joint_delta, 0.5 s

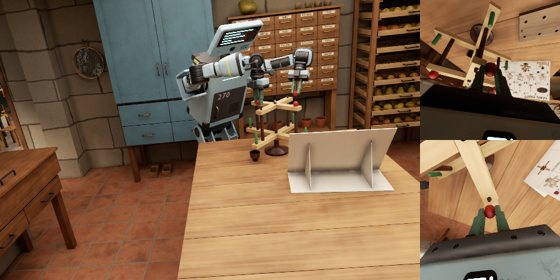R joints 134 25 -97 69 107 -99 131, 587 -180 1129, 0 -1 -100, 100 4 0, 23. L joints 126 45 -90 98 -72 64 -14, 554 130 1108, 22 -52 -82, 91 40 -1, 23. Torso joints 438. Base. Camera 1782 -1244 1567, -79 49 -36, 56 82 -11

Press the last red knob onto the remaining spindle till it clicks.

R500501500502500501500477 L523456509498535507487477 B500500500
